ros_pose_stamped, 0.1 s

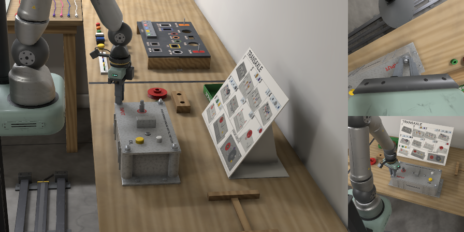R 321 -31 121, 1 0 -100, 35 94 0, 16. Camera 173 -1766 957, 17 87 -46, 99 -16 6
pose: {position: {x: 0.3210, y: -0.0305, z: 0.1211}, orientation: {x: 0.178, y: 0.984, z: 0.000, w: 0.004}}
gripper: {position: 0.0159}

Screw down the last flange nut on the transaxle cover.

pose: {position: {x: 0.3210, y: -0.0305, z: 0.1212}, orientation: {x: 0.413, y: 0.911, z: 0.001, w: 0.004}}
gripper: {position: 0.0000}
